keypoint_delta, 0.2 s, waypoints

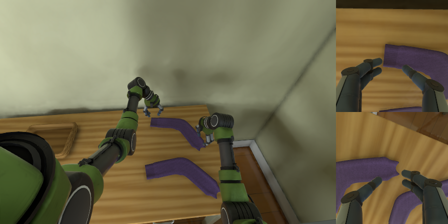R 192 736 484, 0 100 1, 50 1 -86, 42, tips 0 -30 146, 12 29 147, -12 29 146. L -91 737 668, 2 100 0, 100 -2 1, 43, tips 0 31 145, 12 -29 146, -12 -30 147. Base. Head 21 47. Camera 1566, 0 73 68, 100 0 0

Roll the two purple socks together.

R500556498499500506504501499t500500500i500500500m500500500 L491555499500500510501500495t500500500i500500500m500500500 B501500500 E500501
